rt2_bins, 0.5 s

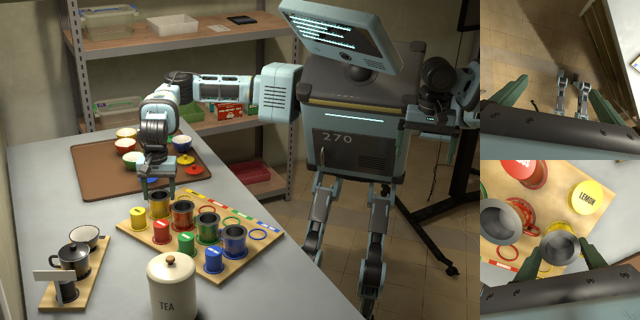R 469 -510 843, 0 -1 -100, 33 -94 1, 67. L 391 203 1058, 0 0 -100, 0 -100 0, 110. Base. Camera 1640 151 1654, -84 -29 -46, -33 94 0

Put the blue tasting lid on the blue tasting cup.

0 128 128 132 128 128 128 75 128 128 128 128 128 128 0 128 128 128
